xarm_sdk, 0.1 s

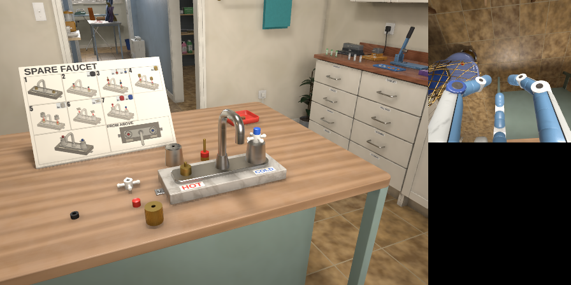R 488 280 934, 1 1 -100, 86 -51 0, 34, tips 0 -25 147, 22 12 147, -21 12 147. Base. Camera 1146 407 1290, -26 -87 -41, -96 29 -1
arm.set_servo_cartesian([488.4, 280.5, 933.6, -180.0, -0.7, 59.5])
arm.set_gripper_position(205)
arm.move_thumb(0.0, -25.2, 146.6)
arm.move_index(22.0, 12.4, 147.0)
arm.move_middle(-21.5, 12.5, 146.7)
base.move(0.0, 0.0, 0.0)

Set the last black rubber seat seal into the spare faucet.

arm.set_servo_cartesian([488.9, 280.9, 933.1, -179.9, -0.6, 59.5])
arm.set_gripper_position(203)
arm.move_thumb(0.0, -25.3, 146.5)
arm.move_index(21.9, 12.2, 147.0)
arm.move_middle(-21.4, 12.3, 146.7)
base.move(8.6, 11.3, -1.2)
